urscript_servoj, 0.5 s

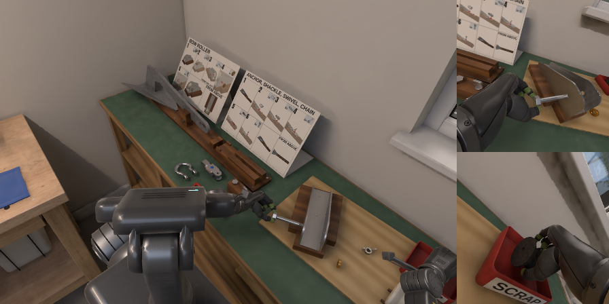R joints 52 34 -51 70 0 -42 50, 714 -313 60, 48 -24 -84, 87 -1 50, 45, tips 15 6 124, 15 87 126, 6 43 72, -10 40 62, -22 40 57. L joints 12 39 -23 125 23 -56 85, 470 144 86, 31 -70 -65, -91 -41 1, 9, tips 15 -30 124, 15 -64 126, 7 -45 63, -10 -43 56, -22 -42 51. Torso joints 296. Base. Camera -58 -176 941, 51 52 -69, 72 -69 1
servoj([0.9116, 0.5879, -0.8894, 1.2188, -0.0039, -0.7375, 0.8689]) # right
rq_move(136) # right
set_thumb([0.015, 0.006, 0.124]) # right
set_index([0.015, 0.087, 0.126]) # right
set_middle([0.006, 0.043, 0.072]) # right
set_ring([-0.010, 0.040, 0.062]) # right
set_little([-0.022, 0.040, 0.057]) # right
servoj([0.2093, 0.6737, -0.3955, 2.1780, 0.4043, -0.9846, 1.4826]) # left
rq_move(231) # left
set_thumb([0.015, -0.030, 0.124]) # left
set_index([0.015, -0.064, 0.126]) # left
set_middle([0.007, -0.045, 0.063]) # left
set_ring([-0.010, -0.043, 0.056]) # left
set_little([-0.022, -0.042, 0.051]) # left
set_torso([0.296])
set_base([0.000, 0.000, 0.0000])

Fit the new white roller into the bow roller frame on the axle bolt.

servoj([0.9348, 0.7079, -0.8745, 1.5191, 0.1099, -0.9590, 0.8235]) # right
rq_move(137) # right
set_middle([0.006, 0.043, 0.074]) # right
set_ring([-0.010, 0.041, 0.066]) # right
set_little([-0.022, 0.040, 0.058]) # right
servoj([0.2089, 0.6732, -0.3958, 2.1780, 0.4033, -0.9846, 1.4827]) # left
rq_move(255) # left
set_thumb([0.016, -0.045, 0.120]) # left
set_index([0.017, -0.051, 0.122]) # left
set_ring([-0.011, -0.044, 0.055]) # left
set_base([0.000, 0.000, 0.0002])
